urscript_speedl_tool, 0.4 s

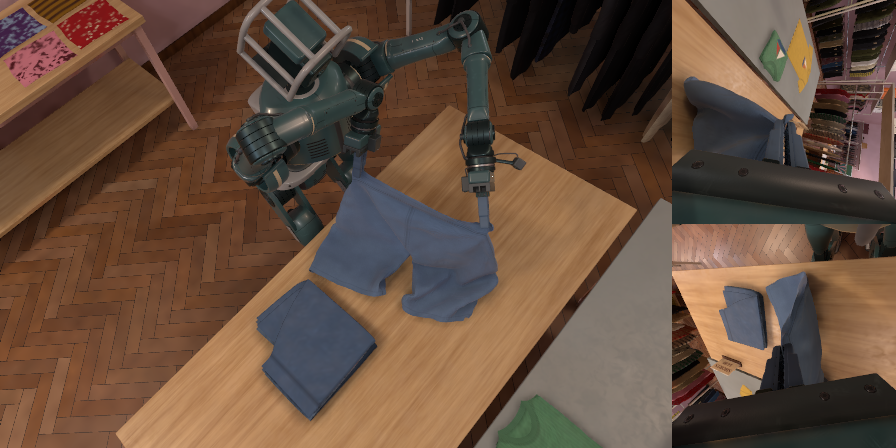R -68 1012 714, -18 89 -41, 46 45 76, 4. L 226 1007 538, 1 51 -86, -31 -82 -49, 4. Base. Camera 2135, -11 87 48, 99 12 0

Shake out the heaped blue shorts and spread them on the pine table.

speedl(in_tool([-0.001, 0.106, 0.023, -0.07, 0.09, 0.02]), a=5) # right
rq_move(241) # right
speedl(in_tool([0.011, -0.100, -0.021, 0.07, 0.04, 0.06]), a=5) # left
rq_move(255) # left
set_base([0.000, 0.000, 0.000])
